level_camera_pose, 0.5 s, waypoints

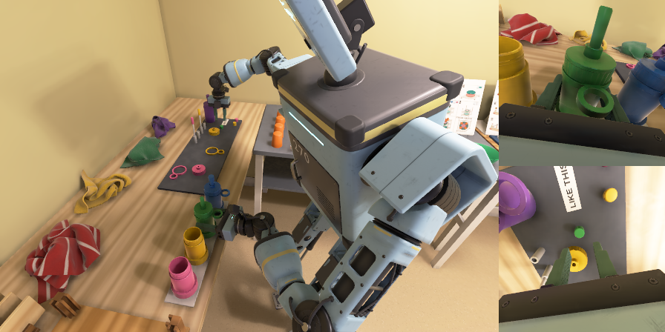R -156 633 1247, 1 100 0, 98 -1 -18, 36. L -145 646 545, -93 17 31, 32 1 95, 57. Base. Camera 718, 0 61 79, 100 -1 0
R461658562501600500598499482036 L464662386407517531532501595057 B500500500

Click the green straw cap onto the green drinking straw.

R461659565500600500599500483036 L464662386407517531532501595047
